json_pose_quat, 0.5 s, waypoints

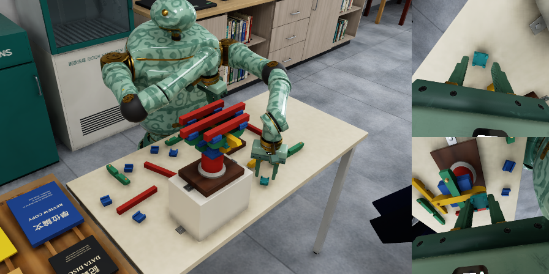R 389 61 962, -8 23 -97, -95 -32 0, 29. L 678 121 843, -1 0 -100, -62 -78 0, 45. Base. Camera 1439 -468 1642, -74 35 -57, 41 91 3
{"right": {"position": [0.389, 0.061, 0.962], "rotation": [0.072, -0.806, 0.579, 0.100], "gripper": 0.029}, "left": {"position": [0.678, 0.121, 0.843], "rotation": [0.000, -0.944, 0.330, 0.004], "gripper": 0.045}, "base": [0.000, 0.000, 0.000]}

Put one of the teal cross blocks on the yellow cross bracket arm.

{"right": {"position": [0.387, 0.063, 0.956], "rotation": [0.073, -0.805, 0.580, 0.100], "gripper": 0.000}, "left": {"position": [0.677, 0.121, 0.828]}}
